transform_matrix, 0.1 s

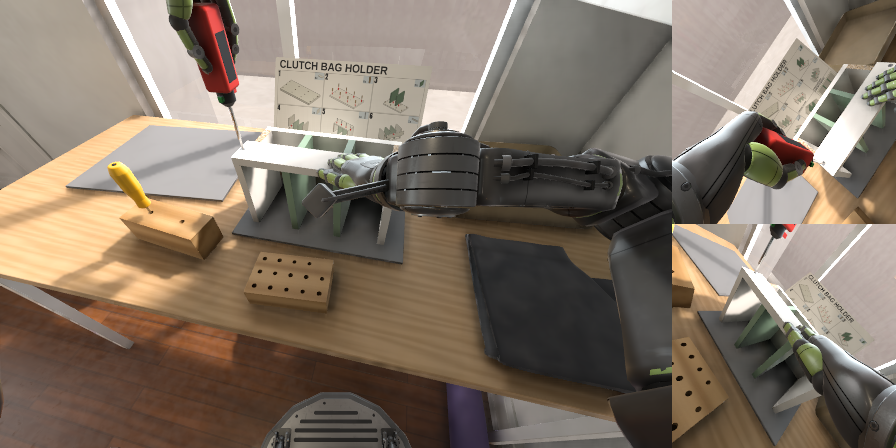R 411 -30 154, 20 6 -98, 93 30 21, 30, tips 56 104 74, 27 143 97, 4 154 101, -18 145 97, -40 123 85. L 551 191 348, 4 6 -100, -81 59 0, 33, tips 30 -23 124, 19 -74 126, 3 -68 125, -12 -62 120, -28 -87 110. Base. Head 0 47. Camera 98 0 455, 68 0 -73, 0 -100 0
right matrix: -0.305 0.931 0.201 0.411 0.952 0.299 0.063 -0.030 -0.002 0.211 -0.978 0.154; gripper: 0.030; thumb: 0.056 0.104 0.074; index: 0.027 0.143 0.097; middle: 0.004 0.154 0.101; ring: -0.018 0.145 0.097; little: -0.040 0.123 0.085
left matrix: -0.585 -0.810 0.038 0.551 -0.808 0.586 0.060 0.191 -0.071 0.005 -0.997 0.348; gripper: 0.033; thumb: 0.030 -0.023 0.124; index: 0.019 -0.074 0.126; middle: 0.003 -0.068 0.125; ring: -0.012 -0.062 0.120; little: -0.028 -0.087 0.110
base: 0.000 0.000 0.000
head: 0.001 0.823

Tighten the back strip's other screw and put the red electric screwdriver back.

right matrix: -0.309 0.945 0.111 0.407 0.951 0.307 0.036 -0.031 -0.001 0.117 -0.993 0.138; gripper: 0.015; index: 0.027 0.142 0.098; middle: 0.006 0.125 0.124; ring: -0.018 0.143 0.100
left matrix: -0.585 -0.811 0.035 0.553 -0.808 0.585 0.064 0.192 -0.072 0.010 -0.997 0.343; gripper: 0.018; thumb: 0.026 -0.053 0.114; index: 0.020 -0.052 0.121; middle: 0.004 -0.062 0.123; little: -0.028 -0.088 0.110
head: -0.001 0.822
